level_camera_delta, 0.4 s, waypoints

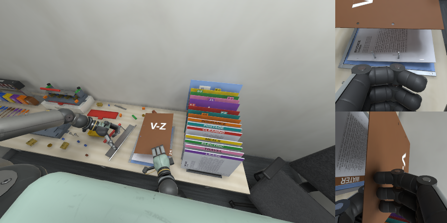R -54 624 254, -24 35 90, -22 -93 30, 0, tips 0 -23 145, 23 -12 128, 0 -12 127, -23 -12 127. L -293 643 349, 77 64 1, -10 14 -99, 54, tips 0 94 133, 23 22 98, 0 22 98, -23 22 98. Base. Head 10 50. Camera 797, 0 77 64, 100 0 0

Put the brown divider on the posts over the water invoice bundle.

R491548478494510509500t500529486i500492496m500493494r500492492 L500500500t500500500i500500501m500500500r500500500
